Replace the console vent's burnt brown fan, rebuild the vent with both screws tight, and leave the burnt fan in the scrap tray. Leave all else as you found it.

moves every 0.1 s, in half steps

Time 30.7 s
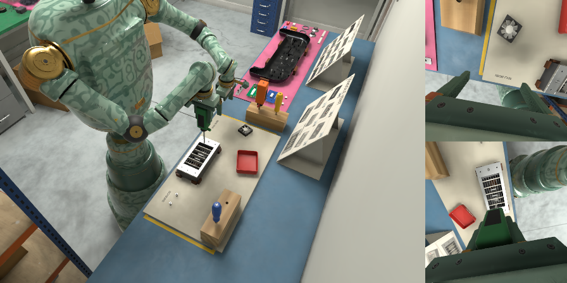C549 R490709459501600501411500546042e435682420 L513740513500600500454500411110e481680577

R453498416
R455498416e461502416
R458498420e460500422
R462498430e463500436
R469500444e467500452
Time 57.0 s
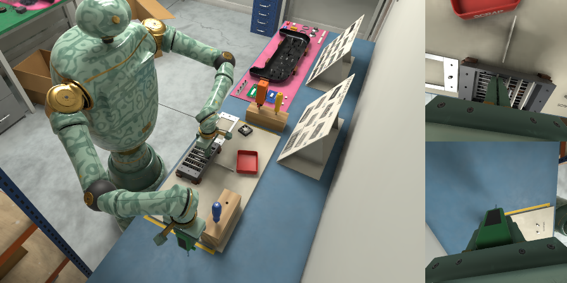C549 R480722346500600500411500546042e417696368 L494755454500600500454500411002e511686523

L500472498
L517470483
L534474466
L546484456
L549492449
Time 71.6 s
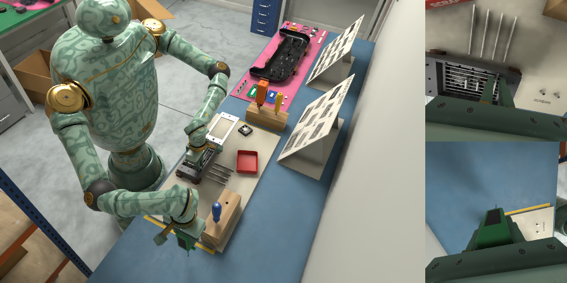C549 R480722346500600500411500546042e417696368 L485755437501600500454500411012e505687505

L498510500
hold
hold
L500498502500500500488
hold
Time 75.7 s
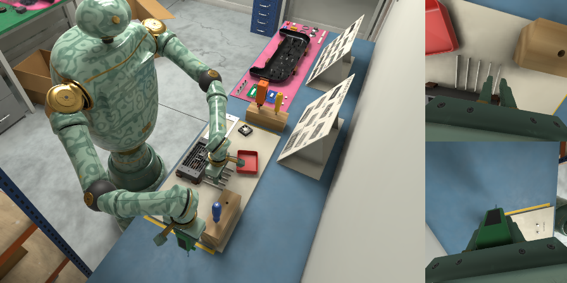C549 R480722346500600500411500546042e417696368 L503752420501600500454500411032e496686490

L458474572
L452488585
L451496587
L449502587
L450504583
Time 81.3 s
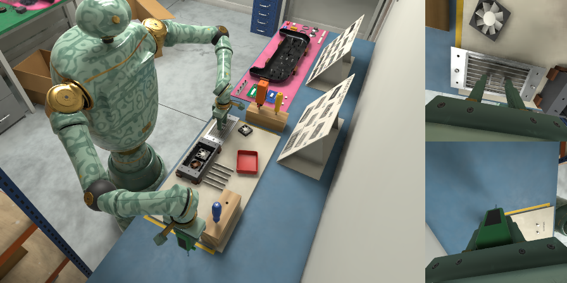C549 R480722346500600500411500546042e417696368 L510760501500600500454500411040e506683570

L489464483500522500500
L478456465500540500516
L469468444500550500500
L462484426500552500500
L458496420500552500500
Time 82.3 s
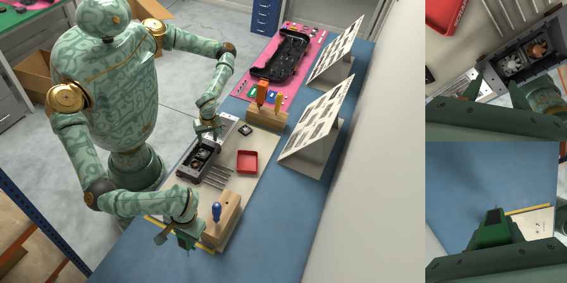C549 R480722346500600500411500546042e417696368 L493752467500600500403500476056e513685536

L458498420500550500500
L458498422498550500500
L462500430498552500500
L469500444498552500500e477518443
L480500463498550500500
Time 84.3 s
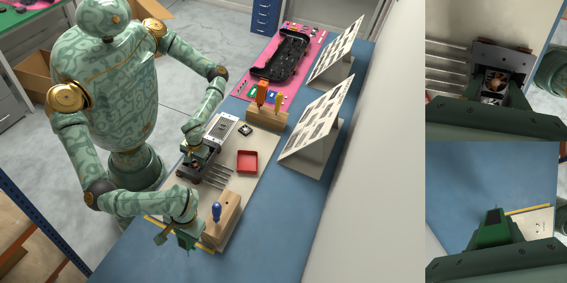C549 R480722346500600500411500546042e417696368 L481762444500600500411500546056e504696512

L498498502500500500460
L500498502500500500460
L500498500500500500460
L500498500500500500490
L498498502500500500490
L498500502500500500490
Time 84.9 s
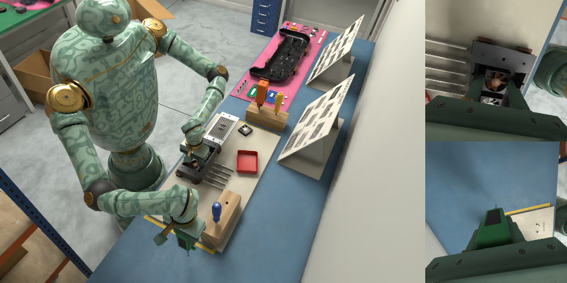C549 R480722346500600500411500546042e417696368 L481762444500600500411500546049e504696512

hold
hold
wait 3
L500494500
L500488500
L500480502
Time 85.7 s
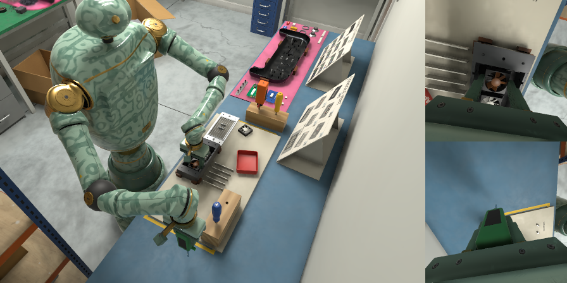C549 R480722346500600500411500546042e417696368 L481760444500600500411500547049e504695512

L498474502
L498462502
L504452502500502500500
L530458502500508500500
L556472505500514500500
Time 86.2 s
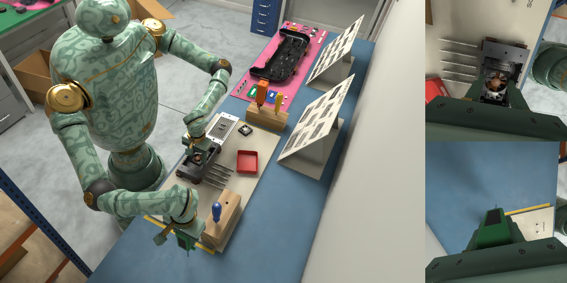C549 R480722346500600500411500546042e417696368 L485750444500600500413500550049e507689513

L574488506500518500500
L582500506500518500500
L582504506500518500500
L582504506500518498500
L585504508500518498500
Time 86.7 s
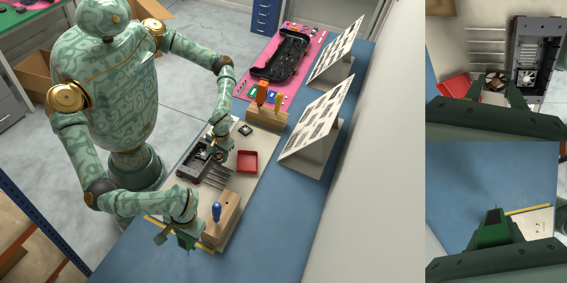C549 R480722346500600500411500546042e417696368 L508750446499600500424499565049e509688518

L585504508500518498500
L585504508498518498500
L582504506498518498500
L578504506500518498500
L566504504500518498500
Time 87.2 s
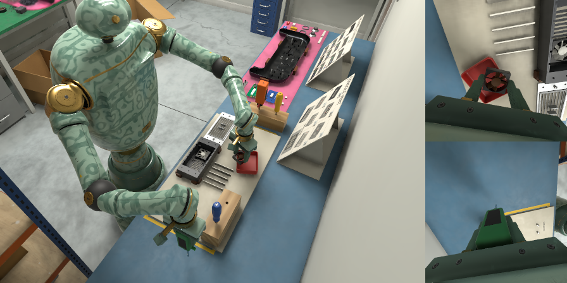C549 R480722346500600500411500546042e417696368 L531752448499600500436499577049e509688517

L546502502500518498500
L528500503500516498500
L514498501500510498500
hold
hold
hold
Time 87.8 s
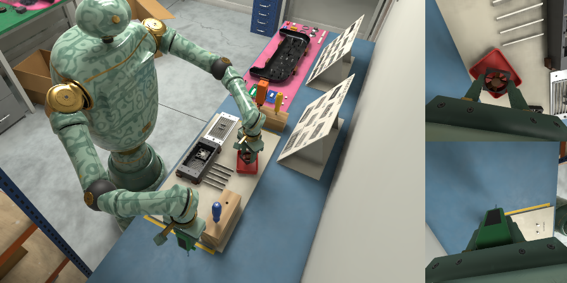C549 R480722346500600500411500546042e417696368 L536752448500600500444500583049e508688514

hold
L500512502
L502526504
L500534502
L500534502498498500500
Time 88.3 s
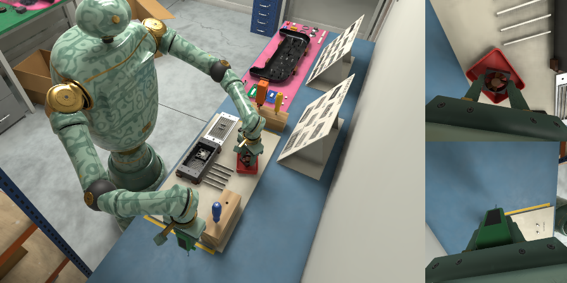C549 R480722346500600500411500546042e417696368 L536758449500600500444500583049e507691514

L500526502
L498516502
hold
hold
L500498500
hold
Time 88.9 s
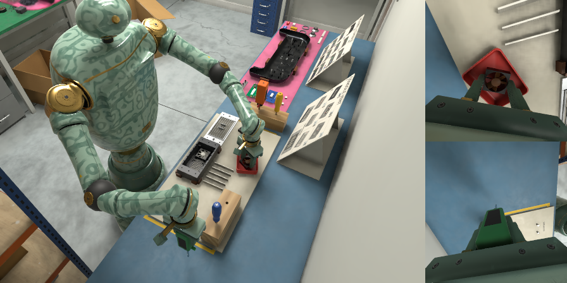C549 R480722346500600500411500546042e417696368 L537762449500600500443500582049e506693513

hold
L498498500500500500510
L498498500500500500507
hold
hold
L500498502
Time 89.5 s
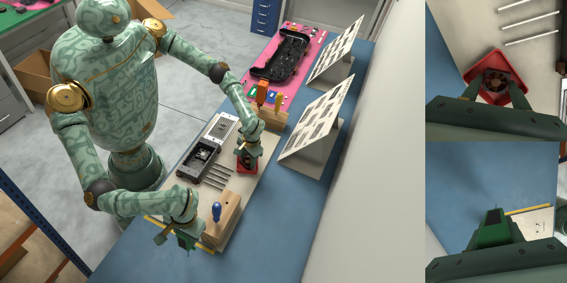C549 R480722346500600500411500546042e417696368 L537761449500600500443500582056e506693513

L500494502
L498486502
L498476500
L500470502500498500500
L500466506500484500500
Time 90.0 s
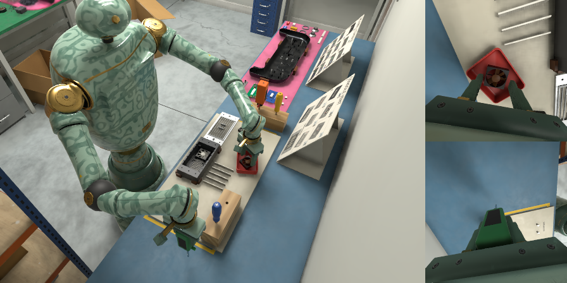C549 R480722346500600500411500546042e417696368 L537756449500600500441500581056e507691514

L499466514500470500500
L499472524500464500500
L500480534500462500500
L500488538500462500500
L502494540500464502508
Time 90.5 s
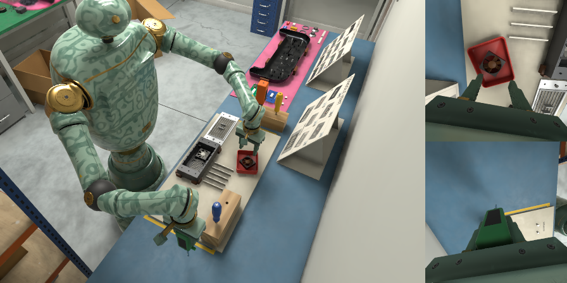C549 R480722346500600500411500546042e417696368 L537751456501600499417501556056e511688523

L502496540500464502500
L500498542500464500500
L500500542502464500500
L500500540500462502500
L500498540500464502500
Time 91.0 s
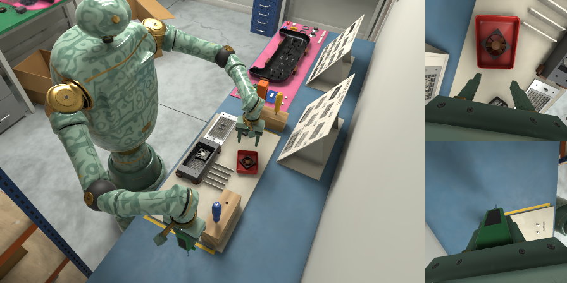C549 R480722346500600500411500546042e417696368 L537750468500600499403500523064e512687534

L500498540500464500500
L500498540500464500500
L500500542500464502500
L502500542500462502500
L502500540500464500500
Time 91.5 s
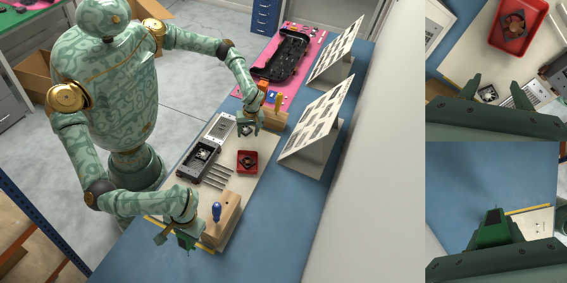C549 R480722346500600500411500546042e417696368 L538750479500600499401500488064e512685545

L500498540500464500500
L500498540500464500500
L500500540500464500500
L500502542502462502500
L502502542500464502500
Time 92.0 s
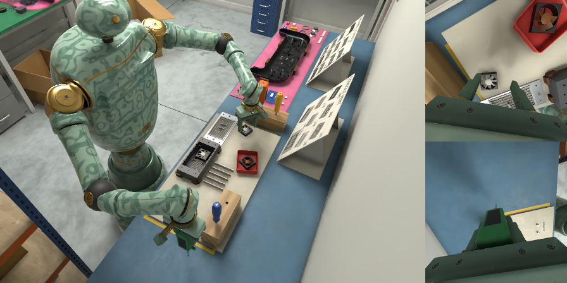C549 R480722346500600500411500546042e417696368 L538751490500600500411500455064e511684555

L502502540500464500500
L500510536500464500500
L499518528500466500500
L501520516500478500500
L500518504
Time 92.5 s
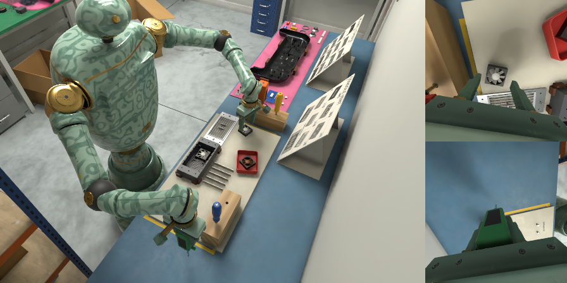C549 R480722346500600500411500546042e417696368 L539755497500600500426500432064e509684561

L498512500
L498508500
hold
hold
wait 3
L498508502500500500497
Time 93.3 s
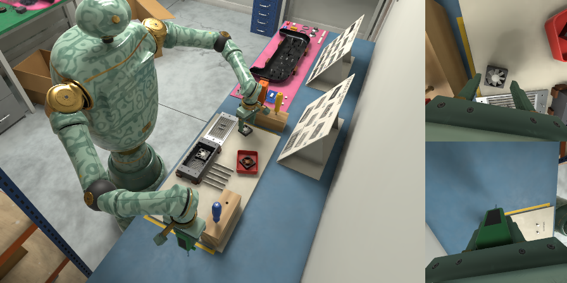C549 R480722346500600500411500546042e417696368 L539756497500600500426500433064e509685561

L498518502500498500497
L498522502
L498520504500498500500
L496516504
L498512502
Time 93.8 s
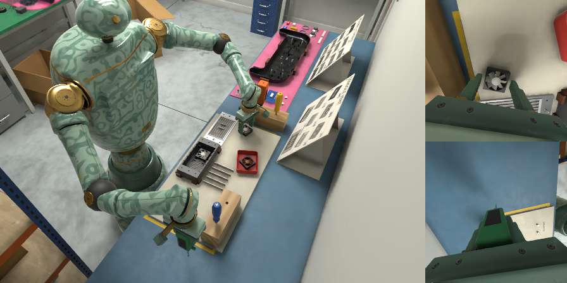C549 R480722346500600500411500546042e417696368 L538762497500600500427500431061e508687560

L498508500500498500500
hold
hold
L500498502500500500460
L500498502500500500460
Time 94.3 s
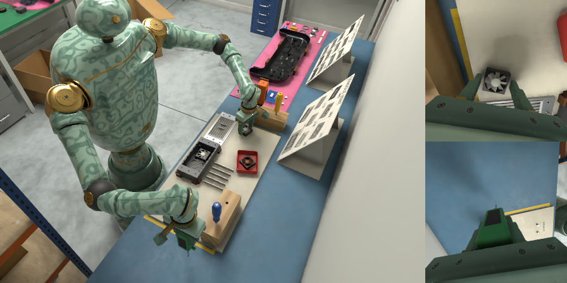C549 R480722346500600500411500546042e417696368 L538763497500600500428500431049e508688560

L498498502500500500460
L498498502500500500490
L498498500500500500490
L500498500500500500490
hold
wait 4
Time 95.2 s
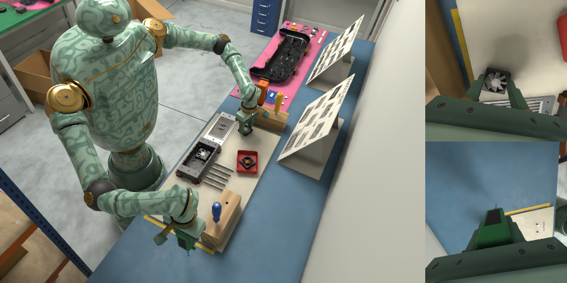C549 R480722346500600500411500546042e417696368 L538763497500600500428500431049e508688560

L498492500
L498484502
L500476502
L498466498500504500500
L485454487500516500500
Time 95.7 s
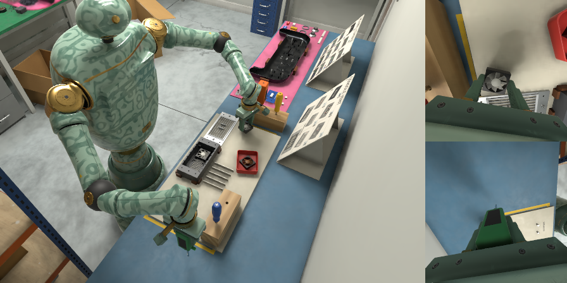C549 R480722346500600500411500546042e417696368 L538756497500600500426500433049e509685561

L469450474500528500500
L450464457500536500500
L435484441500536500500
L428494434500536500500
L426498434500536500500
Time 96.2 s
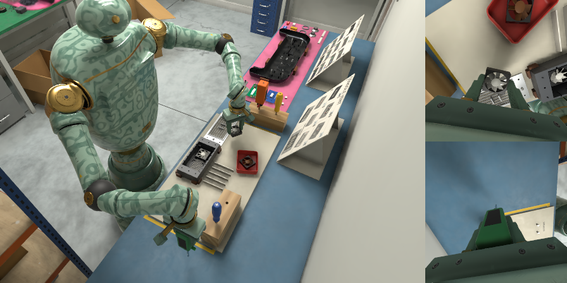C549 R480722346500600500411500546042e417696368 L522750482500600500408500461049e511684555

L426500436500536500500
L426500436500536500500
L426498436500536500500
L426498434500536502500
L426498434500536502500
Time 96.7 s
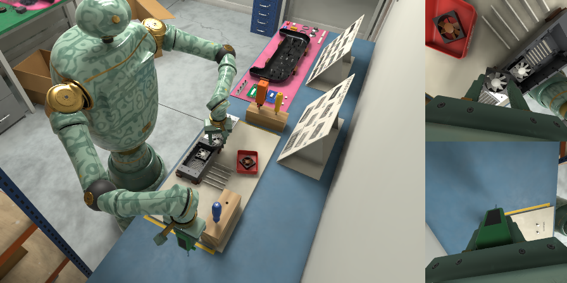C549 R480722346500600500411500546042e417696368 L502750464500600501400500494049e512687537

L426500434500536500500
L426498434498536500500
L428498436498536500500
L439500447498536500500
L452500459498536500500
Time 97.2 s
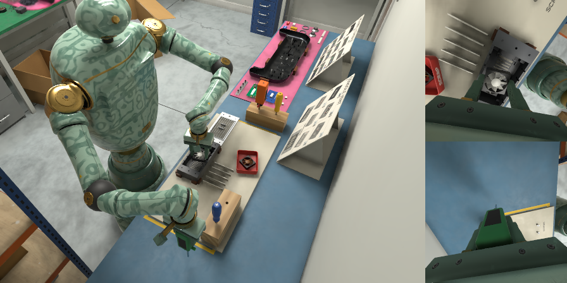C549 R480722346500600500411500546042e417696368 L484750447500600500404500529049e508689517

L468502472500536500500
L483502485500534500500
L492502496500520500500
hold
hold
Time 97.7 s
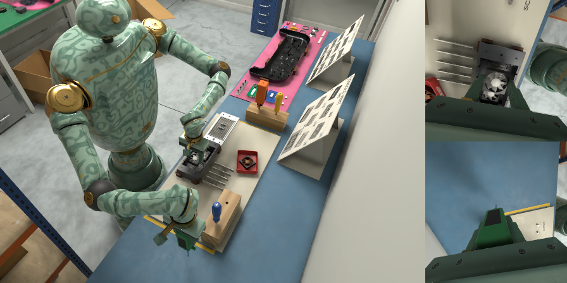C549 R480722346500600500411500546042e417696368 L481751444500600500412500547049e506691512

L500498502498500500500
hold
L500498500500500500500
hold
hold
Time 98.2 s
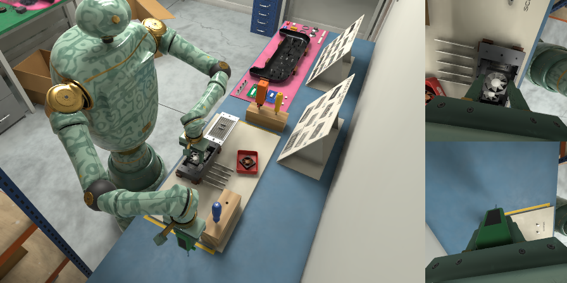C549 R480722346500600500411500546042e417696368 L481751444500600500412500547049e506691512

hold
L498510502
L498522502
L500526500
L500524500500498500500
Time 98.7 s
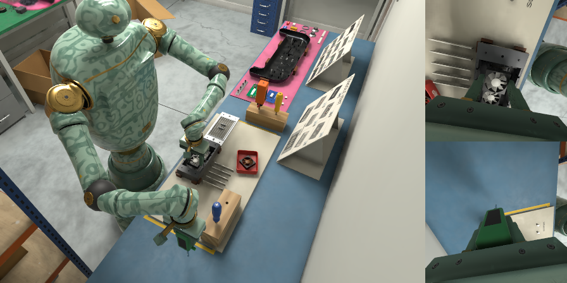C549 R480722346500600500411500546042e417696368 L481756444500600500412500547049e505693512

L498522500
L498520500
L500518502
L500514502
L500510500
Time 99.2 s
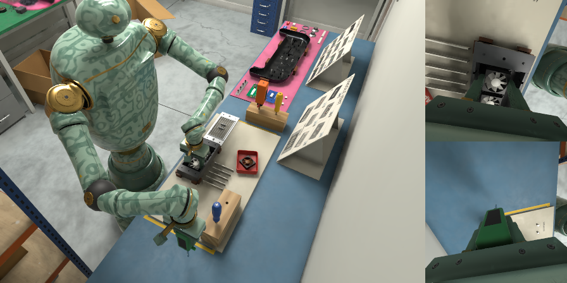C549 R480722346500600500411500546042e417696368 L481761444500600500411500546049e504697512

L498508500
L500506502
L500504502
hold
hold
L498500500500500498510
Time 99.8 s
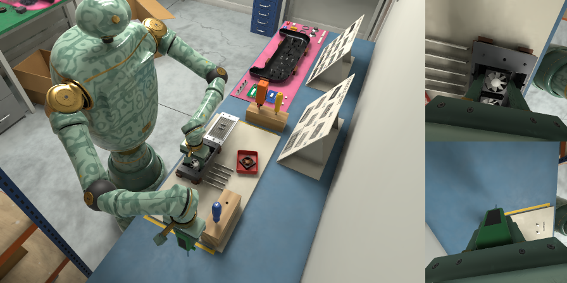C549 R480722346500600500411500546042e417696368 L481762444500600500411500546049e503698512

L498500500500500498506
hold
hold
hold
hold
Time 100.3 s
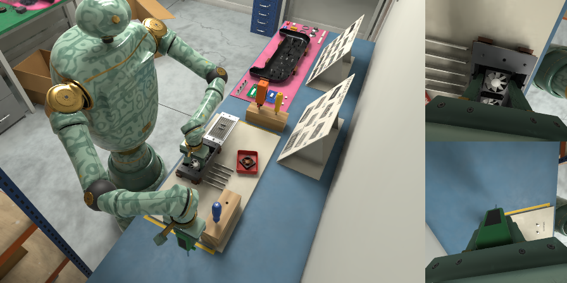C549 R480722346500600500411500546042e417696368 L481762444500600500411500546055e503698512

L500498500
L500494500
L500490502
L498486502
L498480500
L500468500
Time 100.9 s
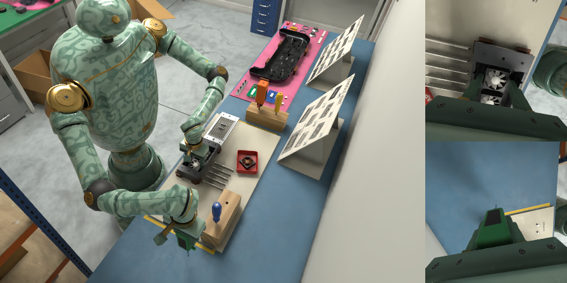C549 R480722346500600500411500546042e417696368 L481759444501600500411501546055e504696512

L502460506500496500491
L511460525500474500500e519478525
L523462547500452500500
L534476566500444502500
L540490580500442502500
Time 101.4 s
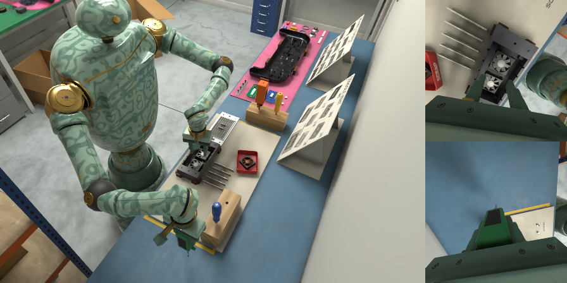C549 R480722346500600500411500546042e417696368 L486750453500600500402501518046e510689521

L541498584500440500500
L541500584500440500500
L543500586500440500500
L543500586502442500500
L541500584502442502500
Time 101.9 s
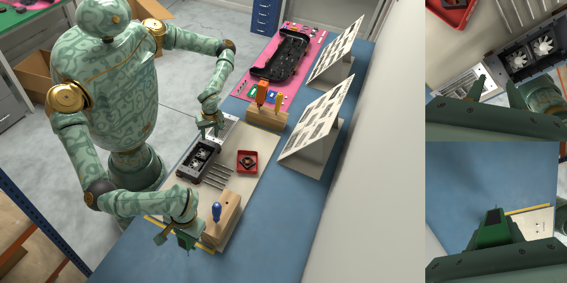C549 R480722346500600500411500546042e417696368 L497750476501600500407501462046e512684546

L543500584500442502500
L543500586500442500500
L540502582500442500500
L534510568502442500500
L527520553502446500500
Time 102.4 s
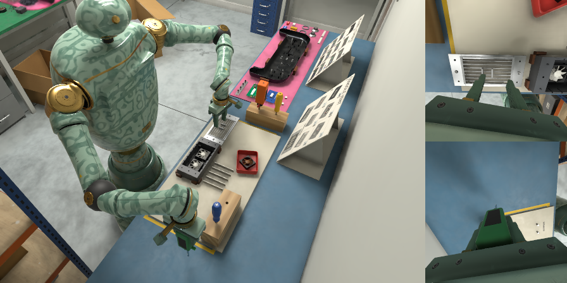C549 R480722346500600500411500546042e417696368 L508751498500600500441500419046e507680569

L514524529500466500500
L505520510
L500516502
L498510500
L498504500
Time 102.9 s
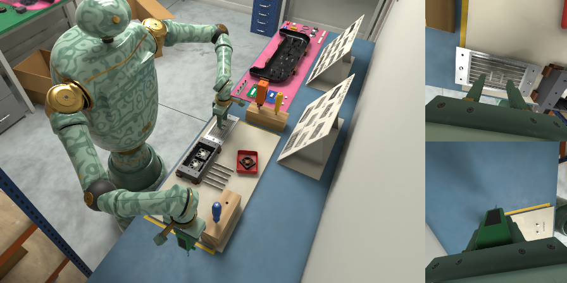C549 R480722346500600500411500546042e417696368 L510756502500600500454500411046e505682571

hold
hold
L498508500500500500497
L498516500500500500497
L500516500
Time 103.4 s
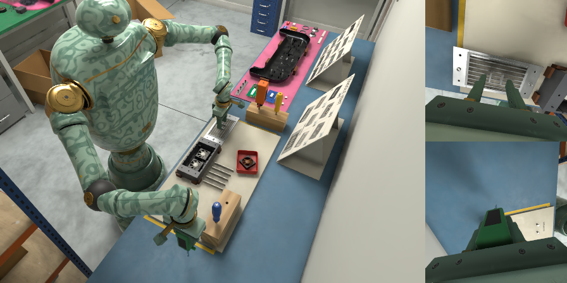C549 R480722346500600500411500546042e417696368 L510758501500600500454500411043e505683571

L502516500
L500516500
L498512500
L498506500
hold
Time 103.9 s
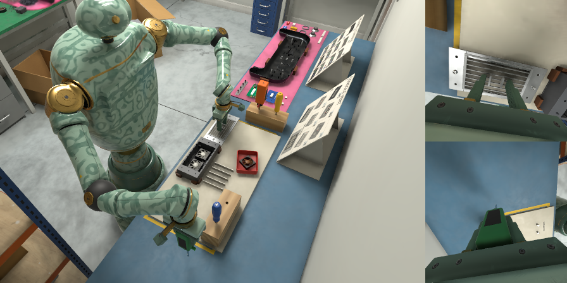C549 R480722346500600500411500546042e417696368 L510762501500600500454500411043e505685570

hold
L500498500500500500460
L500498500500500500460
L500498500500500500468
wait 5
L498496502
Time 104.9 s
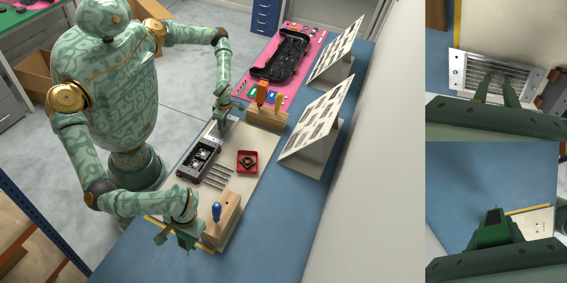C549 R480722346500600500411500546042e417696368 L510761501500600500454500411029e505685570

L498490502
L500482500
L500476500
L498466500
L496458498
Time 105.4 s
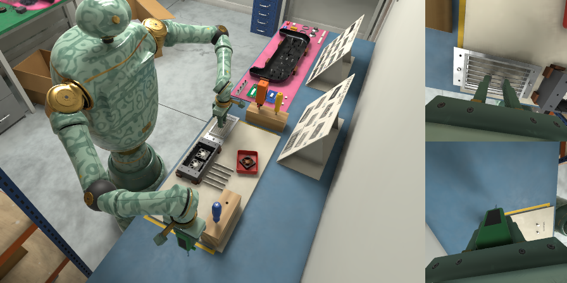C549 R480722346500600500411500546042e417696368 L510756501500600500454500411029e506682571

L485460477
L473470449
L464484430
L458494422
L456498420
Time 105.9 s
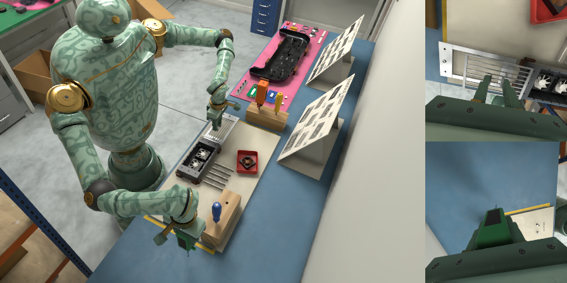C549 R480722346500600500411500547042e417696368 L503750487500600501454500411029e511682558

L458498420
L458500420
L458500420e501514412
L458498420e495514412
L456498420
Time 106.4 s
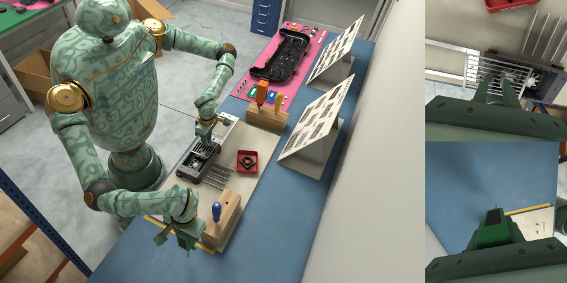C549 R480722346500600500411500546042e417696368 L492750465500600501454501411029e513684533

L462500430
L471502445
L480504467
L489506485
hold
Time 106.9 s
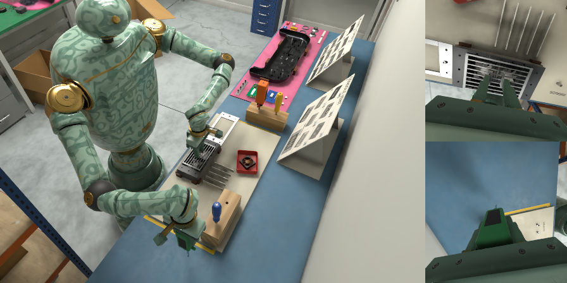C549 R480722346500600500411500546042e417696368 L485751452500600500454500411029e510686519

L498502500
hold
hold
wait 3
L500498500498500498500
L500498500492500494500
